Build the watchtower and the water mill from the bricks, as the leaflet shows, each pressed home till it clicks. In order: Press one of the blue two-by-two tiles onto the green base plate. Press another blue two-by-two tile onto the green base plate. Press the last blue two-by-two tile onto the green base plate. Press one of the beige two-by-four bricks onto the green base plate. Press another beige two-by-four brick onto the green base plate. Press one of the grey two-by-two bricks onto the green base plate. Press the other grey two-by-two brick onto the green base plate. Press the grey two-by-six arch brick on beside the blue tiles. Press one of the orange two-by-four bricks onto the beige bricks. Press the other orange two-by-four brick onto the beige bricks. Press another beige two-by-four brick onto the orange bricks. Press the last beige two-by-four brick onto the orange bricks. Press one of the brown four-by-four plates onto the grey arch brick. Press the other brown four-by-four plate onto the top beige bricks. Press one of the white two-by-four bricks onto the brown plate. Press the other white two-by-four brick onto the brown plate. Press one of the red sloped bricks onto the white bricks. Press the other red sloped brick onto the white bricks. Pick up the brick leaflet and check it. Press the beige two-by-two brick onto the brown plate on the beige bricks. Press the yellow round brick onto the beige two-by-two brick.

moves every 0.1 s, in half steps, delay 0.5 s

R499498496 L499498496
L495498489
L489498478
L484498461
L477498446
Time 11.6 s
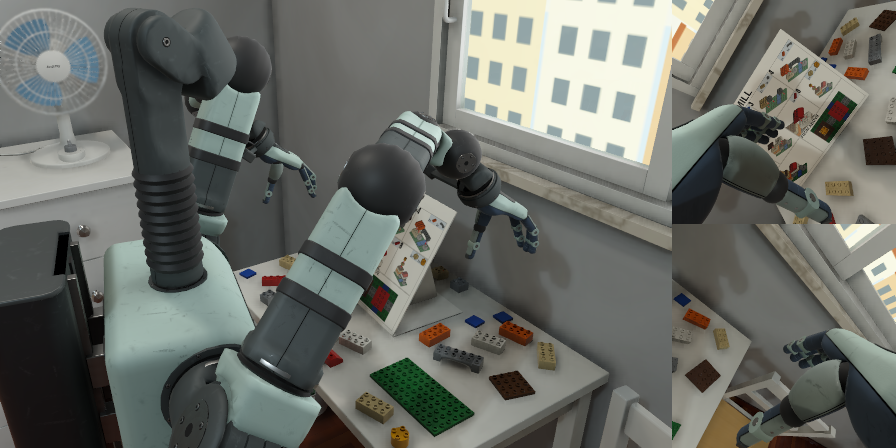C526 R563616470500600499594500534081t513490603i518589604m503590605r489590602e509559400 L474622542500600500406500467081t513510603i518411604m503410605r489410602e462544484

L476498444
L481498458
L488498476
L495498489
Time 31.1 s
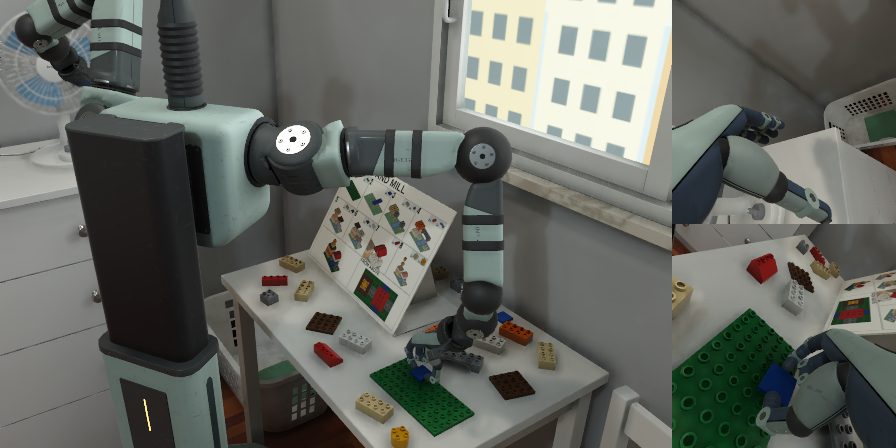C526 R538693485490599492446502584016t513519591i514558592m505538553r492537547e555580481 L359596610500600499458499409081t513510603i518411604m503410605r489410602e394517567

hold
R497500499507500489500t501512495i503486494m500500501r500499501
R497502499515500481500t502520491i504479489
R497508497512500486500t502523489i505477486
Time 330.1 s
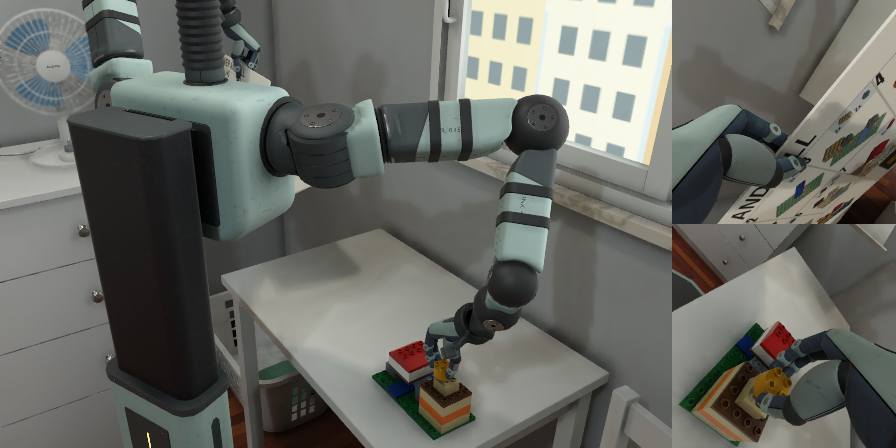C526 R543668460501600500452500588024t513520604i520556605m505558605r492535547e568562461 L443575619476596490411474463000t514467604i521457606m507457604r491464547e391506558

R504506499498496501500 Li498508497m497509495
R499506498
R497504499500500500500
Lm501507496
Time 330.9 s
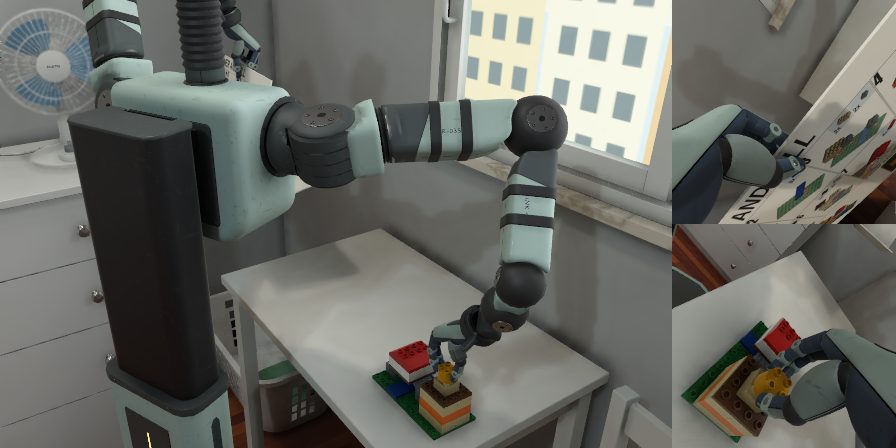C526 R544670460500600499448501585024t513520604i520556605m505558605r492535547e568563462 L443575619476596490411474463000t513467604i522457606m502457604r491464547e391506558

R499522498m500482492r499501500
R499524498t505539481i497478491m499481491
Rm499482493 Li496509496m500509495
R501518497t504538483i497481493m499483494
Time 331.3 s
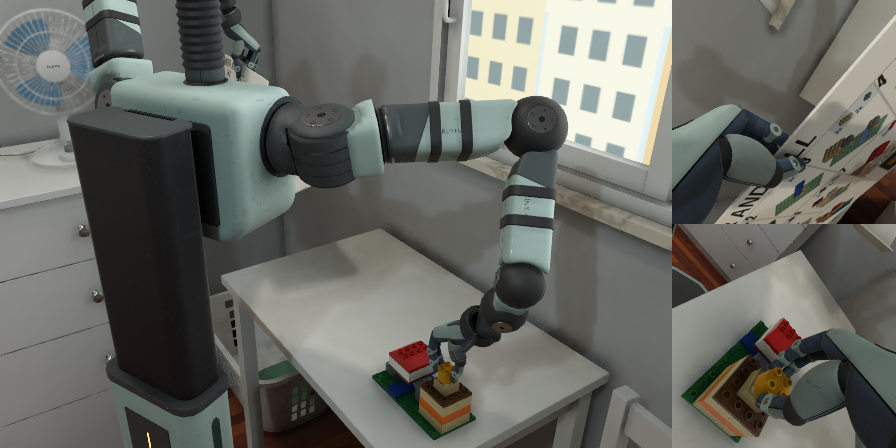C526 R544670460500600499448501585024t513520604i520555605m505558605r492535547e568563462 L443575619476596490411474463000t513467604i522457606m504457604r491464547e391506558

Rt503534486i495488495m501485495
Rt501527491i495492497m501488497
Rt501520494i497493498m501491498
R504506501t501507498i500497499m499496499
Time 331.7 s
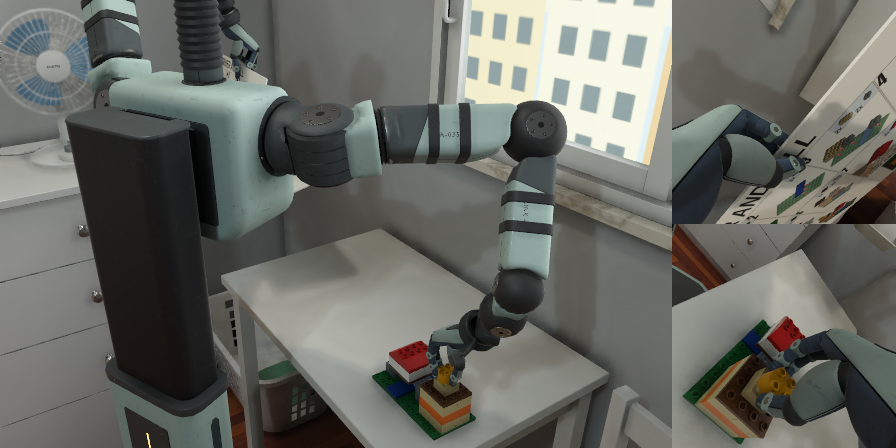C526 R544672459500600499448501585020t514520604i523550604m504556603r491536547e568565461 L442575619476597490411474463000t513467604i522457606m505457604r491464547e391506558

R506500500t501500500i501500500m499499499
R504498499i501500500m499500499
Rt501500500i501500500
R497496499t501500500i501501500m500500499
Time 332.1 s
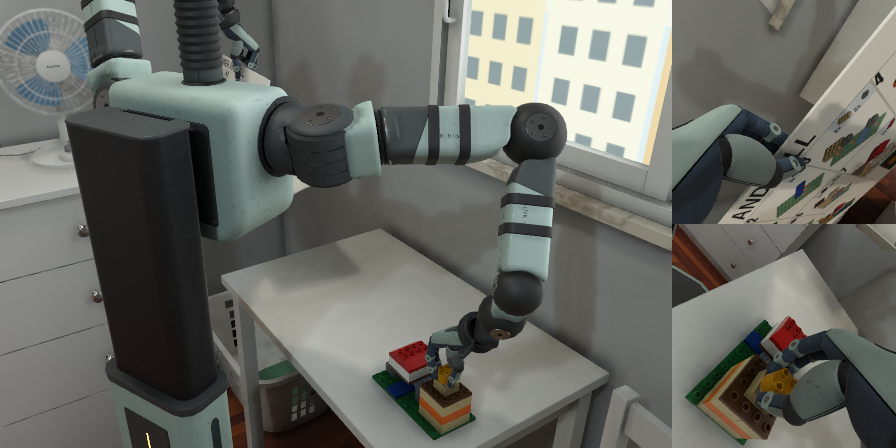C526 R543672459500600499448501585021t513520604i522550604m505557604r491536547e568565461 L442575619476597490411474463000t514467604i521457606m505457604r491464547e391506558

R497494499t500498500i501503500m500502500
R497488499t499495500i500509500m500507501r500499502
R497480497t499492500i499514501m501513501r501498505
R493468492t499491500i498516501m501514501r501498505
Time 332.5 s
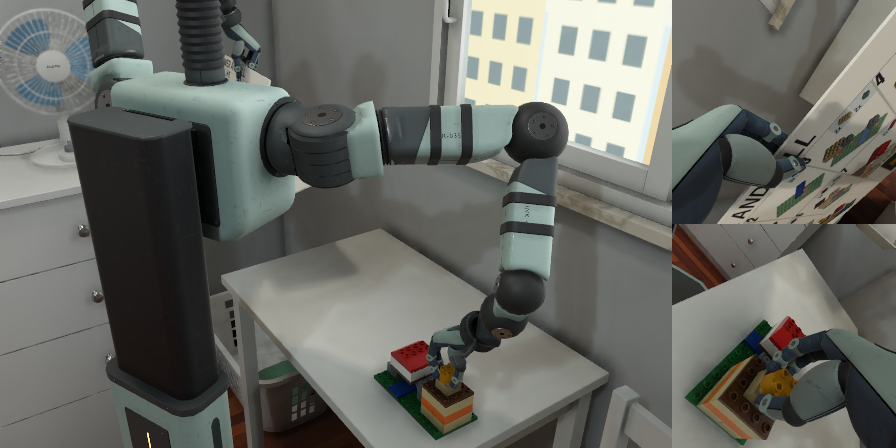C526 R544672459500600499448501585024t514518604i523551605m504559604r491536547e568565461 L443575619476596490411474463000t514467604i521457606m505457604r491464547e391506558

R488458483t499490500i498515500m501513500r500498505
R480458471t499490500i497513500m501511500r500499504
R474460462t499489500i498512500m501511500
R472460458m500507500r500500502
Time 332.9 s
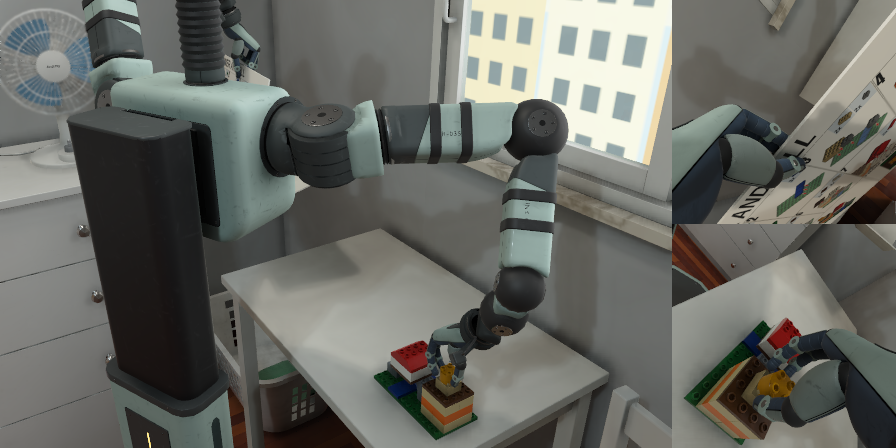C526 R544670459500600499448501585035t514514604i524559605m504565605r491535549e568563462 L443575619476596490411474463000t514467604i521457606m505457604r491464547e391506558

R475460460t500496500m500502500e498482486
R475464462m500499500e495478476
R474468464m500498500
R483480478m500498500
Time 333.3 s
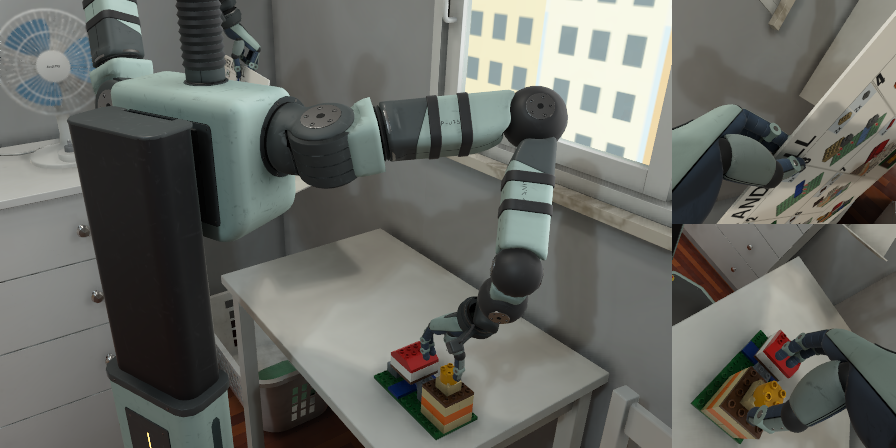C526 R541661454500600499448501585063t513502605i521576605m505580605r492533554e568559463 L443575619476596490411474463000t514467604i521457606m505457604r491464547e391506558

R493492492
hold
hold
L506492492
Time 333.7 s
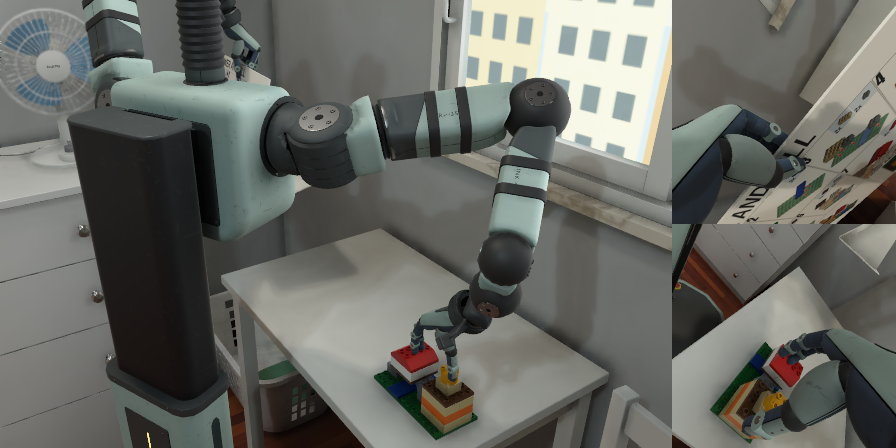C526 R535653446500600499448501585070t512498604i520580605m505582605r491534555e567556459 L443575619476596490411474463000t514467604i521457606m505457604r491464547e391506558

L517488486
L531496478500498500500
L542512472
R499500498 L553526469
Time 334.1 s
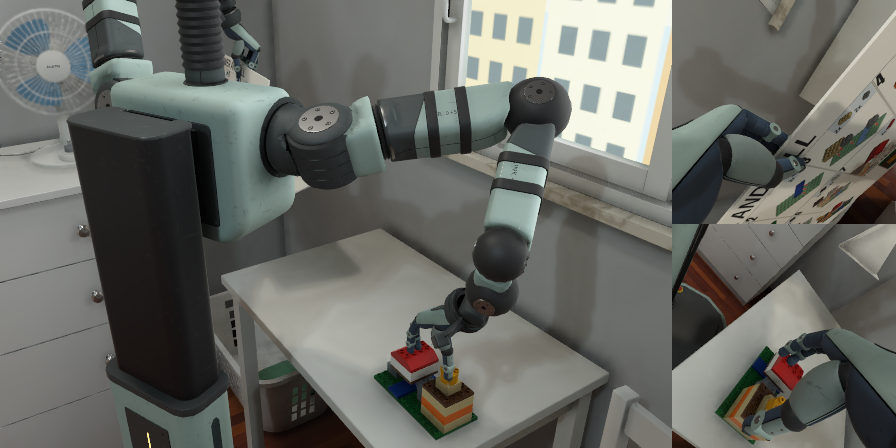C526 R535652445500600499448501585070t512498604i520580605m505581605r491534555e567556459 L443575619476596490411474463000t514467604i521457606m505457604r491464547e391506558

L562534464499498498500
L569540460499496498500e529506520
L572544457500496500500
L572544457
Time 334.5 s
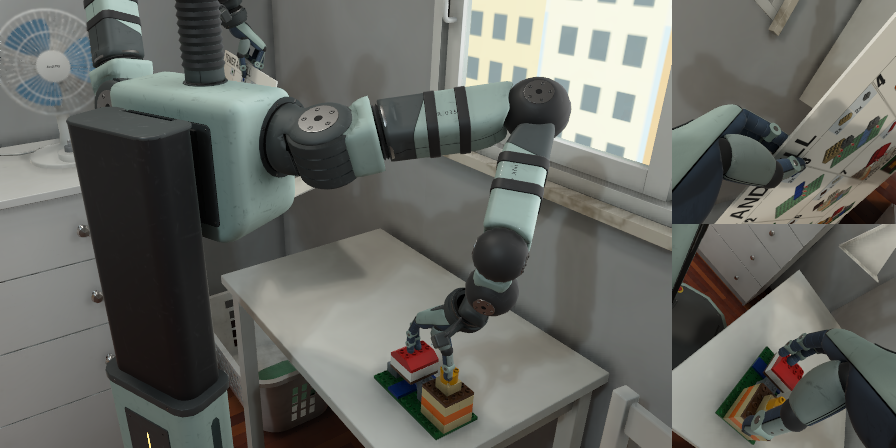C526 R535652445500600499448501585070t512498604i520580605m505581605r491534555e567556459 L449575615476596490411474463000t514467604i521457606m505457604r491464547e393505558

L572544457500496500500
L572542457
L572544457501496497500
L570544457501496497500
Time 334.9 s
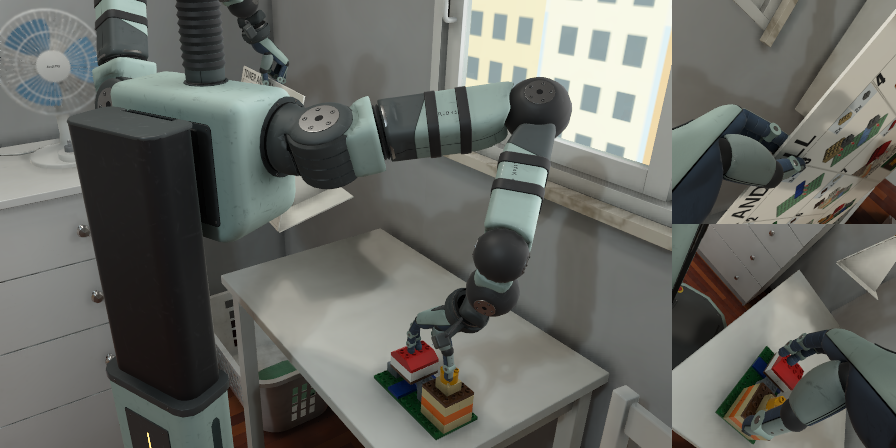C526 R535652445500600499448501585070t512498604i520580605m505581605r491534555e567556459 L464584606476596489412474461000t514467604i521457606m505457604r491464547e400506561

L570544457500496500500
L571542459500496500500
L573544458500496500500
L573542458501496497500
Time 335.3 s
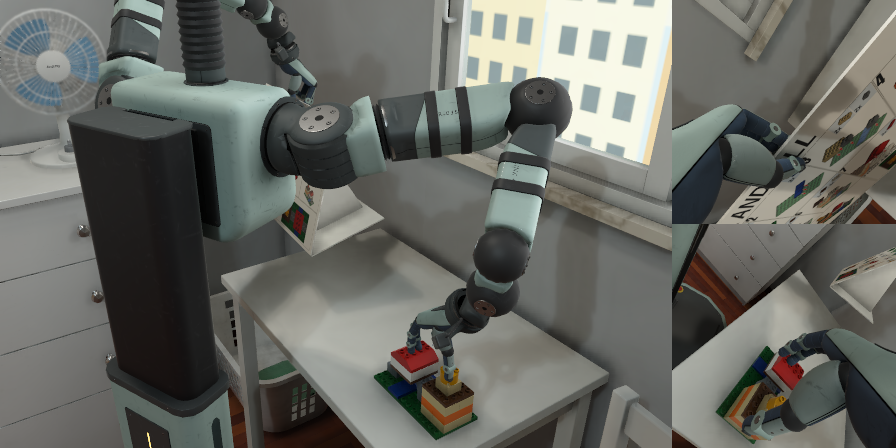C526 R535652445500600499448501585070t512498604i520580605m505581605r491534555e567556459 L481594597476597489413474459000t514467604i521457606m505457604r491464547e413508563

L572542457501496497500
L567542458
L561540462500498500500
L551536469
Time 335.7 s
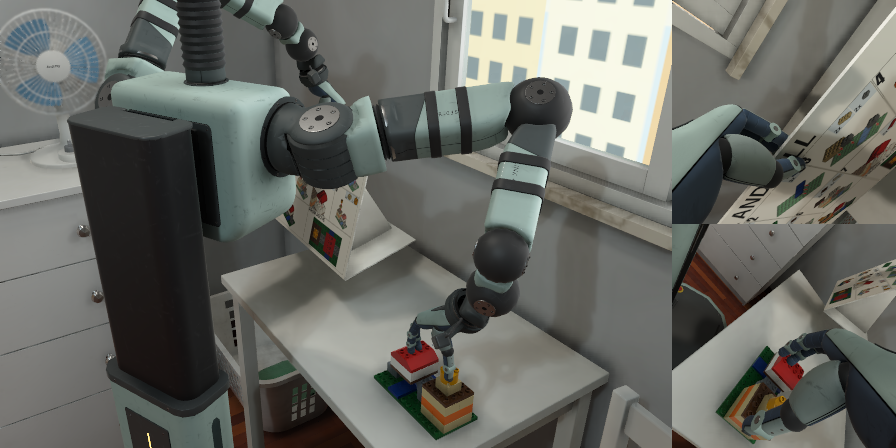C526 R535652445500600499448501585070t512498604i520580605m505581605r491534555e567556459 L497605587476596488414473456000t514467604i521457606m505457604r491464547e429512563

L538534475
L522528485
L510524493
L502526499
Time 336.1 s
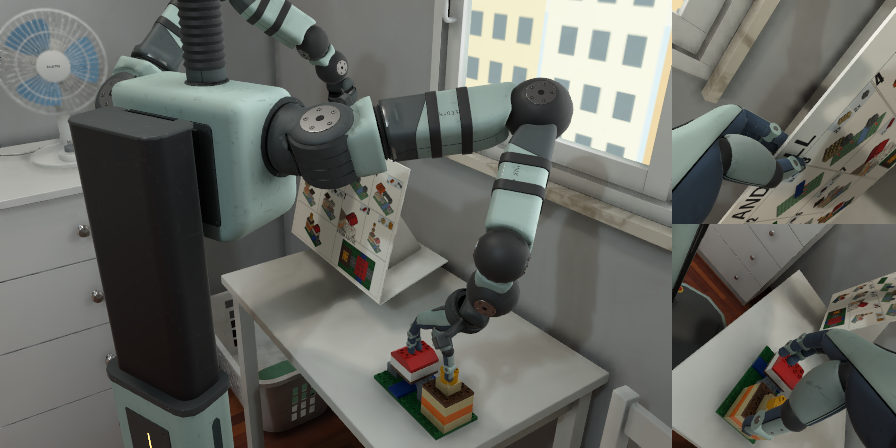C526 R535652445500600499448501585070t512498604i520580605m505581605r491534555e567556459 L512614578477597487415474454000t514467604i521457606m505457604r491464547e444519561

L498530501
L500532500
L508532504
L518524511
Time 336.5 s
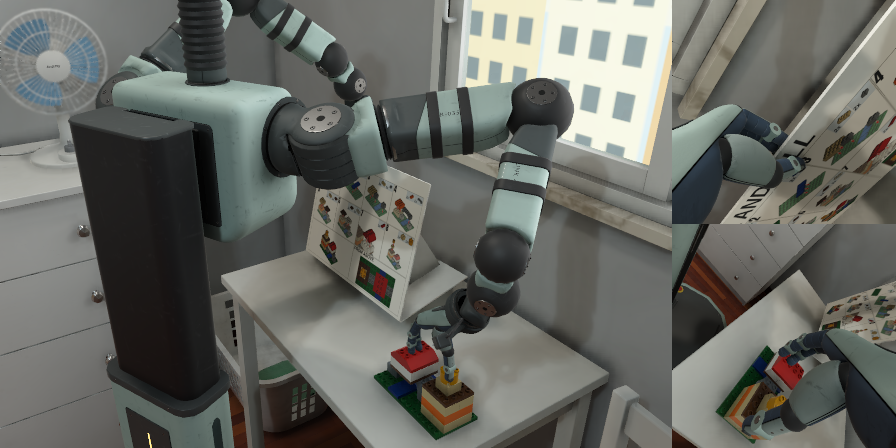C526 R535652445500600499448501585070t512498604i520580605m505581605r491534555e567556459 L519621574477596487415474454000t514467604i521457606m505457604r491464547e451525560

L528514516
L531512518
L533514519
L533514519502500499500
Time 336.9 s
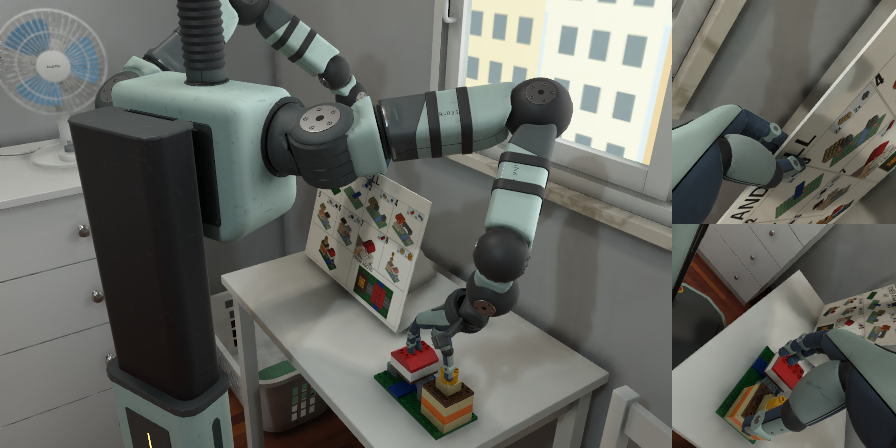C526 R535652445500600499448501585070t512498604i520580605m505581605r491534555e567556459 L520629574477597487415474454000t514467604i521457606m505457604r491464547e455530561

L531514518
L526514515t500481491
L518512511
L508506506
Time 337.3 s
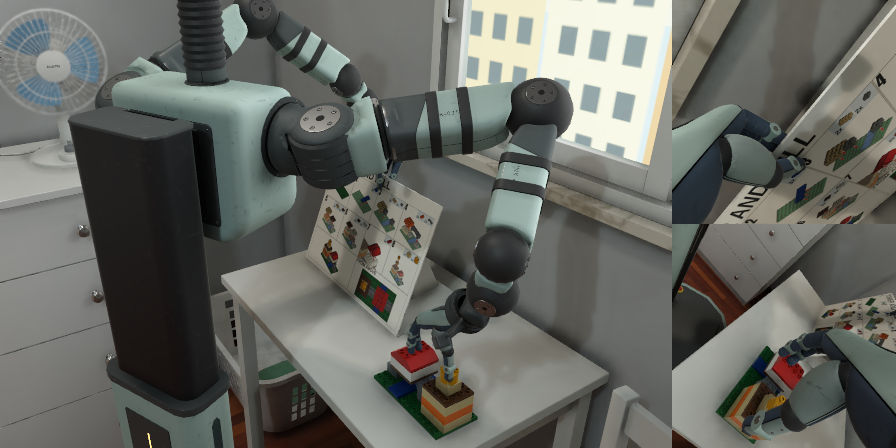C526 R535652445500600499448501585070t512498604i520580605m505581605r491534555e567556459 L527632579477596487415474454000t514467604i521457606m505457604r491464547e459537561

L501500502
hold
hold
hold
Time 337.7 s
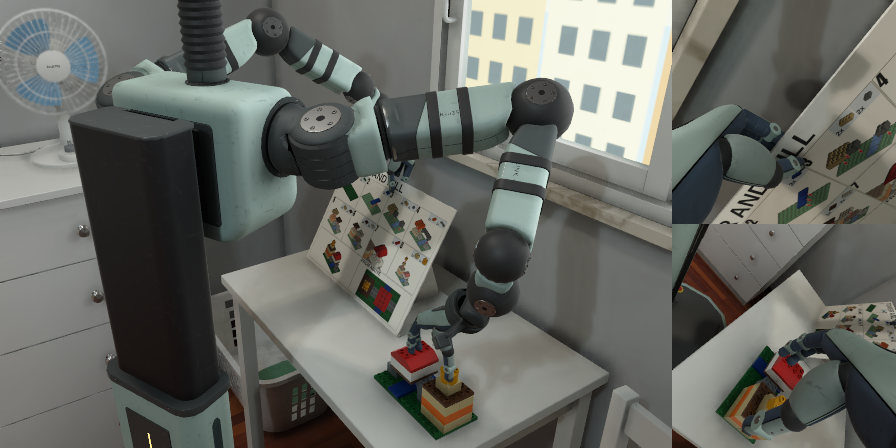C526 R535652445500600499448501585070t512498604i520580605m505581605r491534555e567556459 L534636582477597487415474454000t513467604i521456606m505456604r491464547e464544561

hold
L494498500
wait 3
L496496499t500491496i498505498m499505497
Lt499500500i500501500m500501500
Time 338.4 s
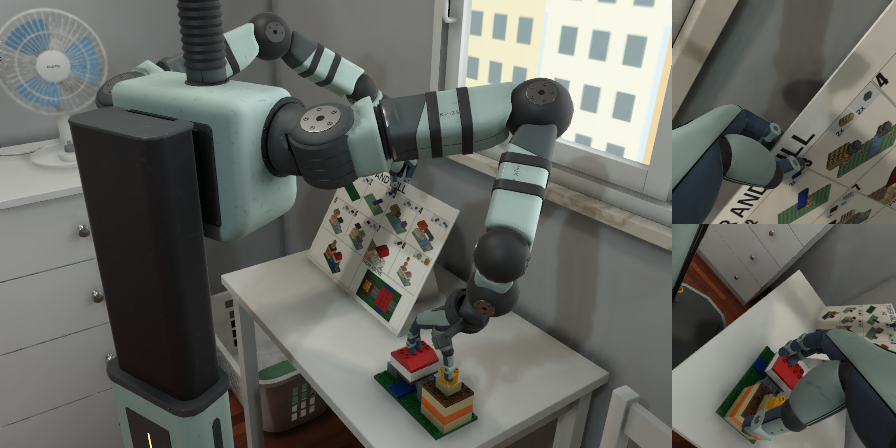C526 R535652445500600499448501585070t512498604i520580605m505581605r491534555e567556459 L534636582477597487415474454000t513467604i521456606m505456604r491464547e464545561

L497494499t500501500i500499500m500499500
L498492501
L498482501t500500499i500499500m500499500
L496468499t500501500i500499500m500499500
L485450492t500505500i500494500m500495500
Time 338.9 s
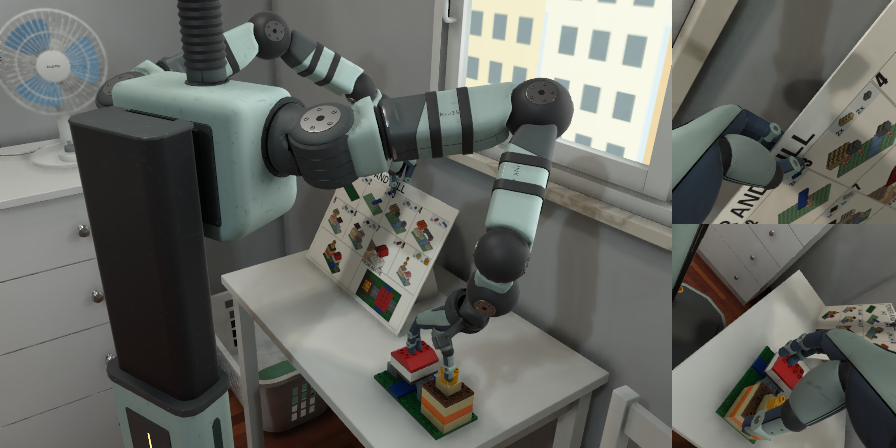C526 R535652445500600499448501585070t512498604i520580605m505581605r491534555e567556459 L534636582477597487415474454000t513468604i521456606m505456604r491464547e464544561

L472438484t500509500i500487499m500490499r500501504
L452442475t500511500i499484497m500485499
L440458468t499512500i499482496m500486500r500501504
L447474472t499513501i499489500m500488501r500501505
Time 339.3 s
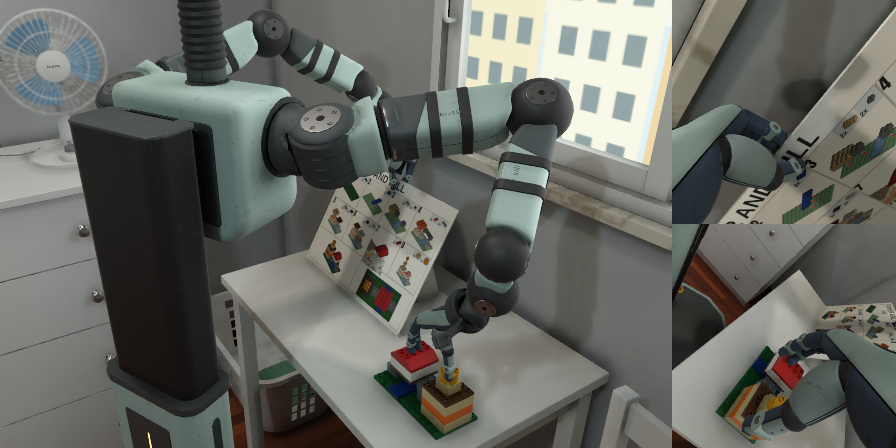C526 R535652445500600499448501585070t512498604i520580605m505581605r491534555e567556459 L534632583477597488415474454002t513469604i521454606m505454605r491464547e463542560

L465486482t500508501i499495502m500494501
L482494491i500500502r500501504
Lt500501500
hold
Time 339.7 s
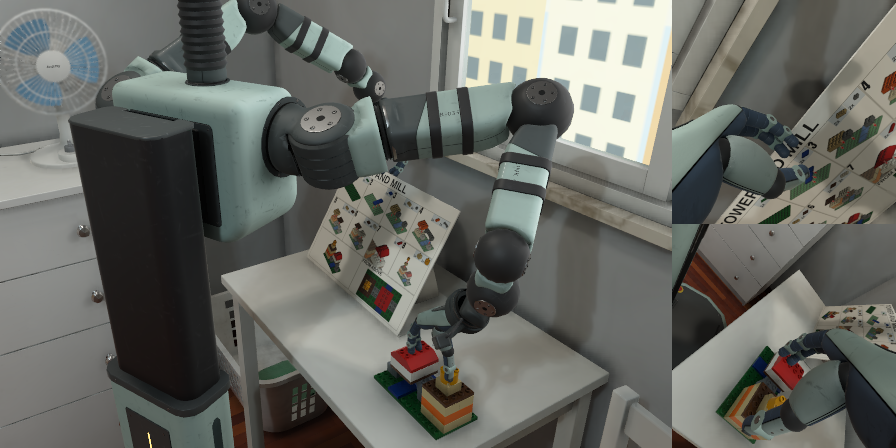C526 R535652445500600499448501585070t512498604i520580605m505581605r491534555e567556459 L525621578478597488415475454027t513479604i520439604m505440604r491465551e455528559

hold
L496498499
hold
hold
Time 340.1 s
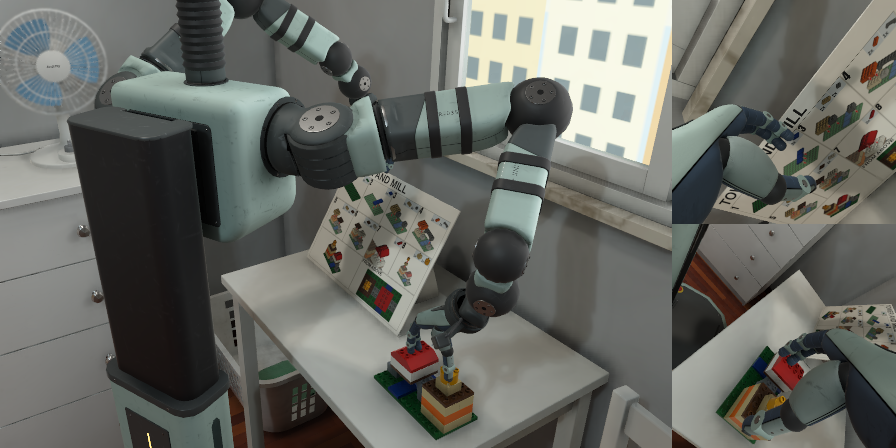C526 R535652445500600499448501585070t512498604i520580605m505581605r491534555e567556459 L521619575477597488415474454041t513487605i520434605m505434605r491466555e452525559

hold
hold
hold
hold
hold
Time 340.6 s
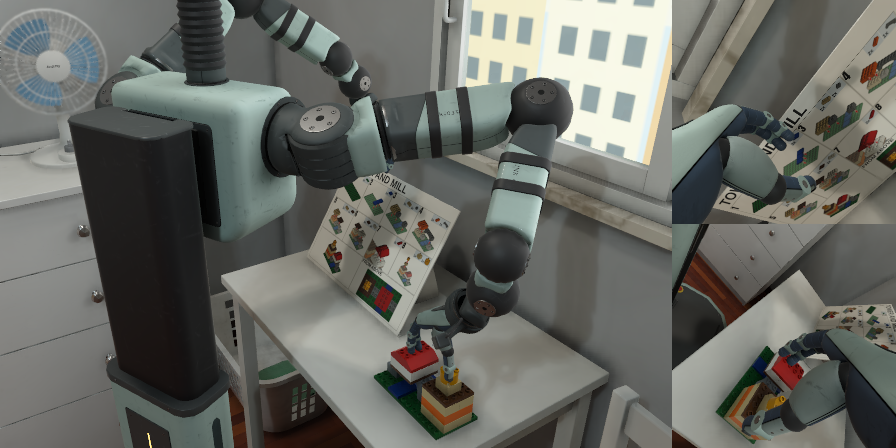C526 R535652445500600499448501585070t512498604i520580605m505581605r491534555e567556459 L521619575477597488415474454040t513487605i520434605m505434605r491466556e452525559

hold
hold
hold
hold
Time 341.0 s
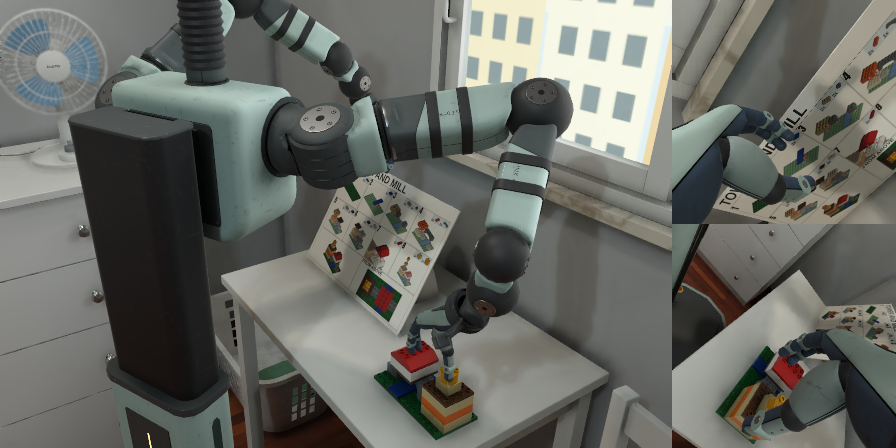C526 R535652445500600499448501585070t512498604i520580605m505581605r491534555e567556459 L521619576477597488415474454040t513487605i520434605m505434605r491466556e452525559

hold
hold
hold
hold
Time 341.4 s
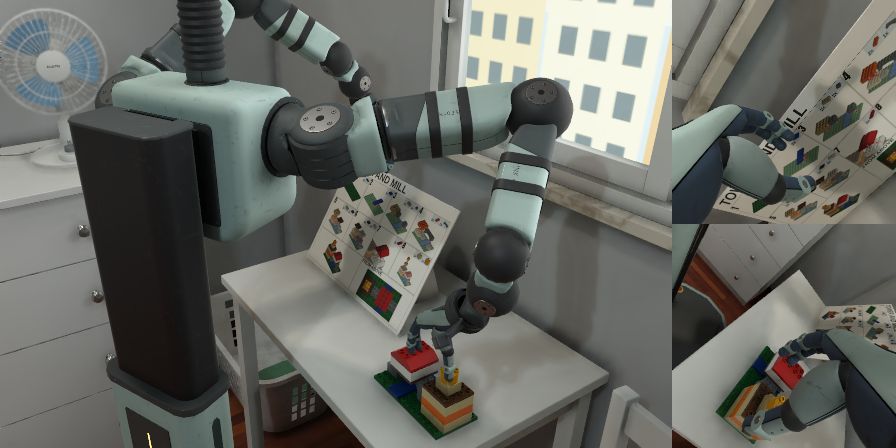C526 R535652445500600499448501585070t512498604i520580605m505581605r491534555e567556459 L521619576477597488415474454040t513487605i520434605m505434605r491466556e452525559

done
